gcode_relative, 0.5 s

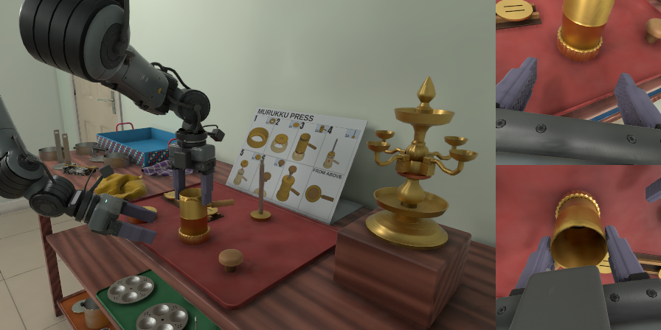R 202 -99 112, 0 1 -100, -9 100 1, 63. L 130 -28 47, 64 -64 -43, -71 -71 0, 94. Base. Camera -364 -581 401, 83 49 -28, 51 -86 1

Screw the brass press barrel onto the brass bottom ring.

T1 G91 G1 X0.1 Y0.3 Z3.0 A0.0 B0.1 C-3.9 S73.9
